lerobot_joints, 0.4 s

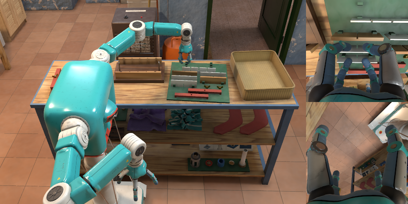R joints 22 97 1 130 108 -100 -43, 298 -402 212, 0 0 -100, 0 100 0, 126, tips 0 -73 123, 72 0 123, 0 72 123, -72 0 123. L joints 78 77 -79 61 -79 87 41, 516 558 143, -1 0 -100, 75 66 -1, 35, tips 0 24 123, 24 0 123, 0 -24 123, -24 0 123. Torso joints 418. Base. Camera 431 -1109 1240, -6 75 -65, 100 5 -4
{"right_j1.pos": 21.5, "right_j2.pos": 96.5, "right_j3.pos": 1.0, "right_j4.pos": 129.6, "right_j5.pos": 108.3, "right_j6.pos": -100.4, "right_j7.pos": -43.2, "right_grip.pos": 100, "right_thumb_x.pos": 0.0, "right_thumb_y.pos": -72.6, "right_thumb_z.pos": 123.2, "right_index_x.pos": 72.4, "right_index_y.pos": 0.0, "right_index_z.pos": 123.3, "right_middle_x.pos": 0.0, "right_middle_y.pos": 72.4, "right_middle_z.pos": 123.3, "right_ring_x.pos": -72.4, "right_ring_y.pos": 0.0, "right_ring_z.pos": 123.3, "left_j1.pos": 78.4, "left_j2.pos": 76.8, "left_j3.pos": -78.5, "left_j4.pos": 60.8, "left_j5.pos": -78.6, "left_j6.pos": 86.9, "left_j7.pos": 41.2, "left_grip.pos": 28, "left_thumb_x.pos": 0.0, "left_thumb_y.pos": 24.1, "left_thumb_z.pos": 123.1, "left_index_x.pos": 24.1, "left_index_y.pos": 0.0, "left_index_z.pos": 122.7, "left_middle_x.pos": 0.0, "left_middle_y.pos": -24.4, "left_middle_z.pos": 123.3, "left_ring_x.pos": -23.9, "left_ring_y.pos": 0.0, "left_ring_z.pos": 123.0, "t1.pos": 418.3, "forward.pos": 0.0, "left.pos": 0.0, "turn_left.pos": 0.0}

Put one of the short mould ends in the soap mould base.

{"right_j1.pos": 21.4, "right_j2.pos": 96.6, "right_j3.pos": 1.1, "right_j4.pos": 129.7, "right_j5.pos": 108.4, "right_j6.pos": -100.4, "right_j7.pos": -43.2, "right_grip.pos": 100, "right_thumb_x.pos": 0.0, "right_thumb_y.pos": -72.5, "right_thumb_z.pos": 123.2, "right_index_x.pos": 72.3, "right_index_y.pos": 0.0, "right_index_z.pos": 123.3, "right_middle_x.pos": 0.0, "right_middle_y.pos": 72.3, "right_middle_z.pos": 123.3, "right_ring_x.pos": -72.3, "right_ring_y.pos": 0.0, "right_ring_z.pos": 123.3, "left_j1.pos": 73.1, "left_j2.pos": 75.1, "left_j3.pos": -78.8, "left_j4.pos": 60.9, "left_j5.pos": -78.9, "left_j6.pos": 81.0, "left_j7.pos": 40.8, "left_grip.pos": 28, "left_thumb_x.pos": 0.0, "left_thumb_y.pos": 24.0, "left_thumb_z.pos": 123.1, "left_index_x.pos": 24.3, "left_index_y.pos": 0.0, "left_index_z.pos": 122.6, "left_middle_x.pos": 0.0, "left_middle_y.pos": -24.3, "left_middle_z.pos": 123.3, "left_ring_x.pos": -24.5, "left_ring_y.pos": 0.0, "left_ring_z.pos": 123.0, "t1.pos": 418.3, "forward.pos": 0.0, "left.pos": 0.0, "turn_left.pos": 0.0}
